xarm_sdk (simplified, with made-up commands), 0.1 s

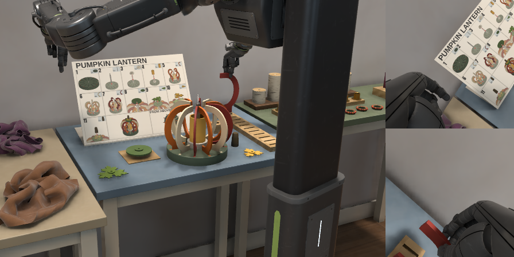R 543 -351 983, 0 0 -100, 97 -26 0, 1, tips 13 33 105, 20 48 105, 5 47 105, -8 33 50, -18 33 45. L 574 333 1111, 0 0 -100, -82 57 0, 45, tips 13 0 104, 13 -79 105, 6 -37 62, -8 -34 55, -18 -32 50. Base. Camera -823 1020 1472, 71 -61 -35, -65 -76 1
right.set_servo_cartesian([543.0, -351.2, 982.6, 179.9, 0.1, 75.0])
right.set_gripper_position(16)
right.move_thumb(13.0, 33.5, 104.6)
right.move_index(20.0, 47.9, 104.9)
right.move_middle(5.0, 47.2, 105.4)
right.move_ring(-8.0, 33.3, 50.0)
right.move_little(-17.7, 32.9, 45.2)
left.set_servo_cartesian([573.6, 333.4, 1110.8, -179.9, -0.1, -124.9])
left.set_gripper_position(479)
left.move_thumb(13.0, 0.4, 104.4)
left.move_index(12.6, -78.6, 105.5)
left.move_middle(5.6, -36.6, 62.5)
left.move_ring(-8.0, -33.7, 55.3)
left.move_little(-17.7, -32.4, 49.6)
base.move(0.0, 0.0, 0.0)

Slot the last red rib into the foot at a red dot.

right.set_servo_cartesian([543.1, -351.3, 985.8, 179.9, 0.1, 75.0])
right.set_gripper_position(0)
right.move_thumb(13.9, 46.4, 99.3)
right.move_index(19.1, 41.8, 102.5)
right.move_middle(5.1, 40.8, 102.4)
right.move_ring(-8.1, 33.4, 48.6)
right.move_little(-17.7, 33.8, 43.8)
left.set_servo_cartesian([573.9, 333.4, 1110.8, -179.8, -0.1, -124.9])
left.set_gripper_position(482)
left.move_thumb(13.0, 0.3, 104.5)
left.move_index(12.6, -78.5, 105.4)
left.move_middle(5.6, -36.6, 62.6)
left.move_ring(-8.0, -33.6, 55.4)
left.move_little(-17.3, -32.5, 48.8)
